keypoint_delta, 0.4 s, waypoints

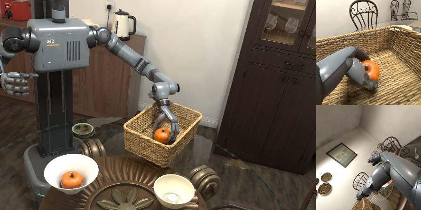R -429 554 1090, 99 -11 3, 1 -12 -99, 96, tips 17 -13 122, 29 106 124, 6 107 125, -18 107 121. L 125 818 1204, -27 86 -44, -86 0 51, 69, tips 17 -2 124, 27 -86 125, 6 -90 125, -16 -84 121. Camera 866, 6 48 87, 99 -12 0

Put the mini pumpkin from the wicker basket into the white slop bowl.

R500500500 L479416486513500492488500506t501481500i499512499m500504500r500504500
